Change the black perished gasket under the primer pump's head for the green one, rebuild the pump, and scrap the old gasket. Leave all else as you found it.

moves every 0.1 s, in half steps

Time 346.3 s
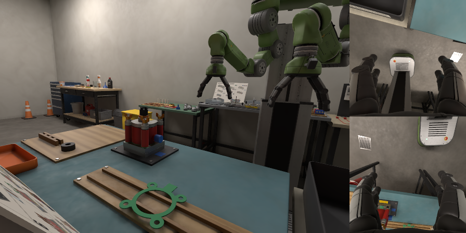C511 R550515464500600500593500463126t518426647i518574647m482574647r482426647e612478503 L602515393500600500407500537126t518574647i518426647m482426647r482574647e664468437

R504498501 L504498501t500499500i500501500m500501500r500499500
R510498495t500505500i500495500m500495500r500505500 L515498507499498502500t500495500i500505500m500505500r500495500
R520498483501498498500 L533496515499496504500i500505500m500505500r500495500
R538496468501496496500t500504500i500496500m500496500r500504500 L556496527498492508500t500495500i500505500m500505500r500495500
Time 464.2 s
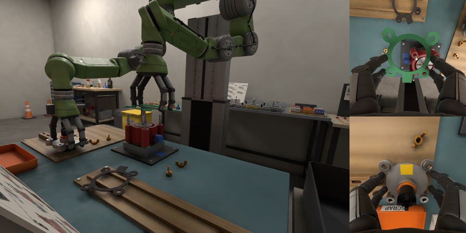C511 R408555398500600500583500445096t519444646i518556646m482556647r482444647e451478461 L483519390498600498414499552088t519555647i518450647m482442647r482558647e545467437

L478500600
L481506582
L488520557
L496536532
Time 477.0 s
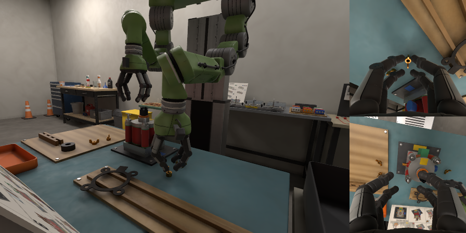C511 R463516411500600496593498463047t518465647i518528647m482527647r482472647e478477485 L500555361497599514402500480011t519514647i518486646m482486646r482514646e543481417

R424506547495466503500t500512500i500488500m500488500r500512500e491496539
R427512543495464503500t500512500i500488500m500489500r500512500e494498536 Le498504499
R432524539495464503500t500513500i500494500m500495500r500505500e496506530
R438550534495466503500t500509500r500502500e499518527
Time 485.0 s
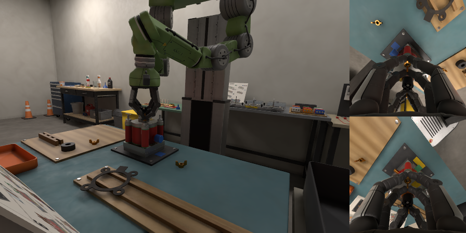C511 R472528419503599486598500520000t518494646i518508646m482506646r482492646e481482502 L478528390497599514402500480000t518506646i518492646m482492646r482506646e539477430

L501504503
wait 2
Rt500508496i500488494m500488494r500513494 Lt500493497i500512495m500512495r500488495
Rt500500501i500499500m500499500r500501500 Lt500499500i500501500m500501500r500499500
Rt500499500i500501500m500501500r500499500 Lt500501500i500499500m500499500r500501500
Rt500498500i500501500m500501500r500498500 Lt500501500i500499500m500499500r500501500
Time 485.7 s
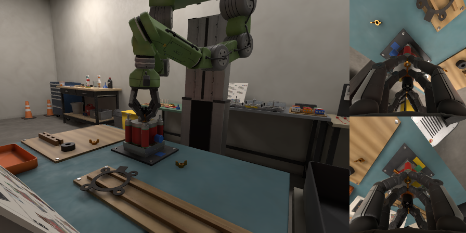C511 R472528419503599486598500520002t518492647i518510647m482508647r482491647e481482502 L478528390497599513402500480001t518508646i518490646m482490646r482508647e539477430

Rt500498499i500501499m500501499r500498499 Lt500502499i500498499m500498499r500502499
Rt500497500i500502500m500502500r500498500 Lt500503499i500498499m500498499r500502499
Rt500496500i500504500m500506500r500496500 Lt500504500i500496500m500496500r500504500
Rt500496500i500504500 Li500498500m500497500
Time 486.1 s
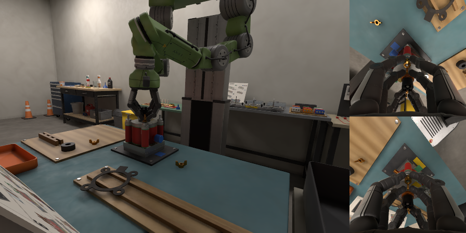C511 R472528419503599486598500520008t518488646i518512646m482512647r482488646e481482502 L478528390497599514402500480008t518511646i518487646m482488646r482511646e539477430

Ri500502500 Lt500502501i500499501
Rm500501500 Lt500502500m500499500r500502500
R502494501 L502494501t500502500
R501486503 L503486499m500500501
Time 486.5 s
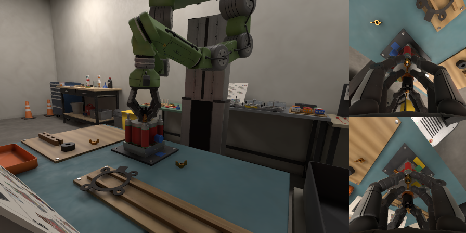C511 R472527419503599486598500520011t518486646i518514646m482514647r482486646e481482502 L478527390497599513402500480011t518514646i518487647m482486646r482513646e539477430

R501478504498494499500t500504500i500496500m500496499r500504500 L503478497503494499500t500497501i500503500m500503501r500497501
R500474506494482500500t500503499i500494498m500493498r500506498 L503472497507484498500
R500478506490458505500t500501500i500499500m500498500r500501500 L503476497510460495500t500496499i500507498m500506498r500494498
R499488508486426512500t500502500i500496499m500497499r500503499 L503488497514426490500t500499500i500502500m500502500r500498500
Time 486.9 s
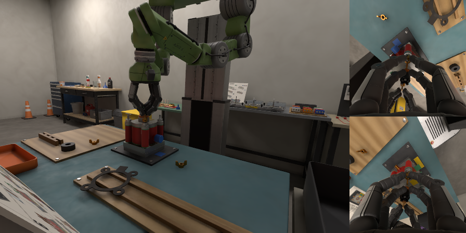C511 R472523419504598482591504541005t518489646i518510646m482510646r482490646e481481504 L478523389497598518408504460002t518510646i518491646m482490646r482509646e538474428

R500498506484406518500t500508497i500489495m500489495r500511495 L503496497516404484500
R501500504484400522500t500499500i500500501m500499500r500500501 L503500497515398480500
R501506503486400523500t500504498i500493497m500492497r500507497 L502506501514400477500e494506487
R501516498491404522500t500498501i500504502m500503502r500497502 L501516504510404476500
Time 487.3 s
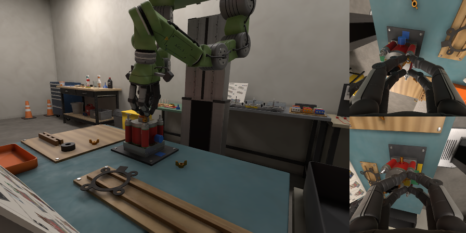C511 R472524420505597475540521589000t518492645i518505644m482506645r482493645e482480510 L478524389495597526460522411004t518510647i518491647m482490647r482510647e537476425

R501524496496424520500t500503499i500496498m500496498r500505498 L499522508504426480500
R502524494498458512500t500504499i500495498m500494498r500506498 L499524508501458490500
R503518497499498502500t500499501i500503501m500503501r500498501 L500516506500498500500
R503506499501536492500i500504502 L501508504497536510500
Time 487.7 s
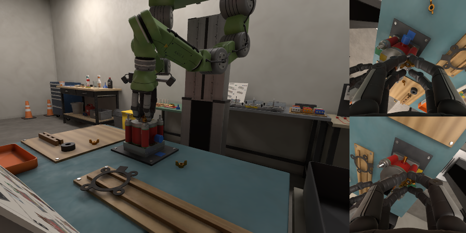C511 R472528419505597475519524595000t518492646i518507645m482508645r482492646e482481509 L478528390495597526480524405004t518510647i518491647m482490647r482510647e537480426

R502500501501562484500i500504502 L501502503497564516500
R501498503503578478500t500499501r500498501 L501500503496578520500
R501500503506590477500 L502498501496590524500
R499500502506602475500r500498501e499504496 L502498501495602528500e501494498
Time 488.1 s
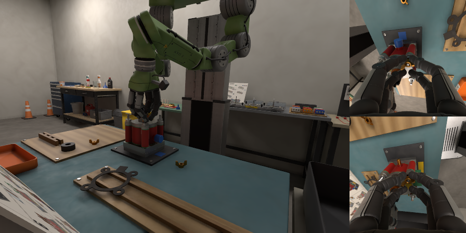C511 R472528419505597474572514568003t518490647i518510647m482510646r482492646e482483509 L478528390495596526427514433003t518510647i518491647m482490647r482510647e537478426

R499500502506608470500 L502498501494608530500
R499500502506612470500r500497501 L502500501494610530500
R501500503507612471500 L502500501494612530500
R502502501507612471500r500495502 L502500501493612529500m500499500
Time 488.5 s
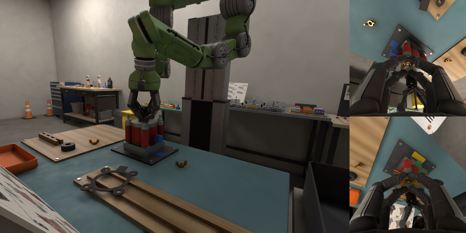C511 R472528419505597474600493494003t518490647i518510647m482510646r482492646e482485509 L478528390495596526400493507003t518510647i518491647m482491646r482510647e537476426

R502502501506610470500 L502502501494610530500m500498500
R499502502506610470500r500495502 L502502501494610530500
R499488504503562484500 L501488496496562518500
R499468508498474508500 L502468492500474494500m500498501
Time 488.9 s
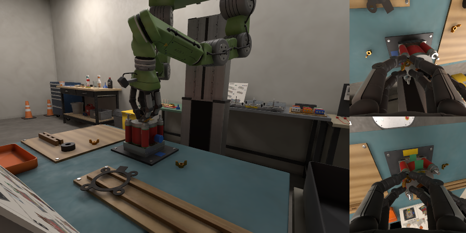C511 R472527419505597474580481443004t518490647i518510647m482510646r482487648e482487508 L478527390495597526421481558003t518510647i518491647m482490646r482510647e538473426

R501464509494408523500e501490503 L503464490504406476500e498480493
R502480507494384530500r500501499 L501478496506384470500
R501494503494382532500r500502499 L502492501506382468500m500501500
R501498503494382532500r500502499 L501500503506382468500
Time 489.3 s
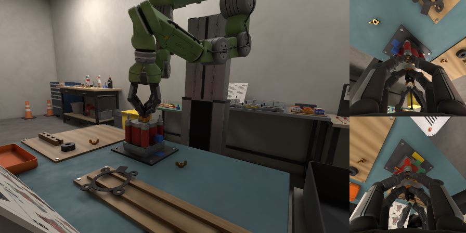C511 R472523420505596474598500521004t518490647i518510647m482510646r482488647e482485509 L478523389495597525402500480003t518510647i518491647m482489647r482510647e537471425

R501498503494382532500 L500498500506382468500
R501500503494380532500r500501500 L501500503506380468500
R502500501494382532500r500501500 L501498503506382468500
R502498501494382532500e500496500 L501498503506384470500e498510499
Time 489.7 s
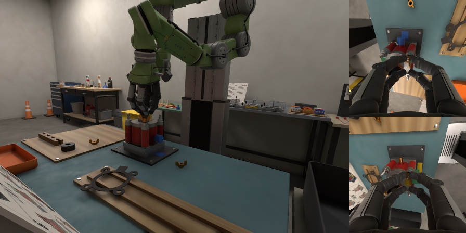C511 R472523420505597475546520587004t518490647i518510647m482510646r482490647e482482509 L478523389495597526454521414003t518510647i518491647m482490647r482510647e537476425

R501498503494382532500e501502498 L502498501506382470500e500500500
R501500503492382531500 L502500501506382468500
R502500501492382531500 L502500501506382468500
R502500501494382532500 L501500503506382468500
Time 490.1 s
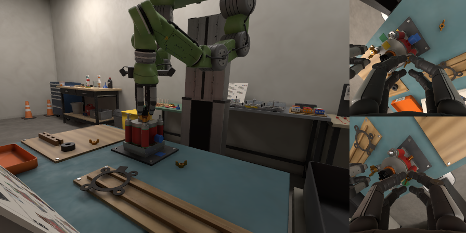C511 R472523420505597474459525588004t518490647i518510647m482510646r482490647e482481510 L478523389495597525540525412003t518510647i518491647m482490647r482510647e537477425

R501510498494382532500 L500510506506382468500
R502530494494382532500 L499530510506382468500
R502532492494406523500 L499532510506408477500
R503518497496454511500 L500518506502454488500
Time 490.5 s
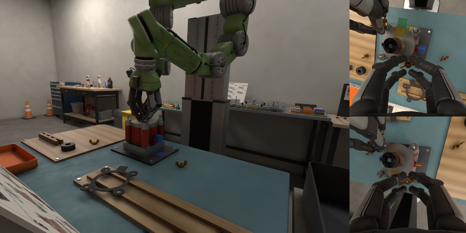C511 R472528419506597475408515536004t518490647i518510647m482510646r482490647e482480509 L478528390495597526592514463003t518510647i518491647m482490647r482510647e536484425

R502502501499488504500
R501498503 L503498503500498500500
hold
L502498501
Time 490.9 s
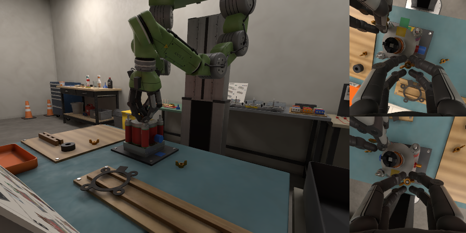C511 R472528419505597475407514535004t518490647i518510647m482510646r482490647e482480509 L478528390495597525593514465003t518510647i518491647m482490647r482510647e536485425

R502498501500526494500 L500500500499526508500
R502498501502572482500 L502500501496572520500e503474503
R502500501505604472500 L502500501493606527500
R503500503506616468500 L501498503494618532500
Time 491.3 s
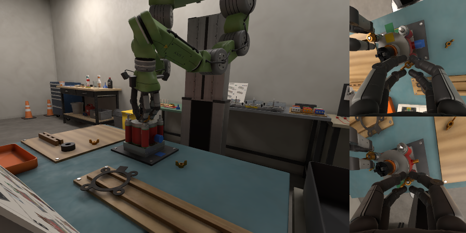C511 R472528419505597474441524577004t518490647i518510647m482510646r482490647e482481510 L478528390495597525558523422003t519510647i518491647m482490647r482510647e537481426

R502498501506618468500 L502498501494618532500
R500500500506618468500 L500498500494618532500
R500500500506618468500 L502500501494618532500
R500498500508618469500r500499500 L502500501494618532500
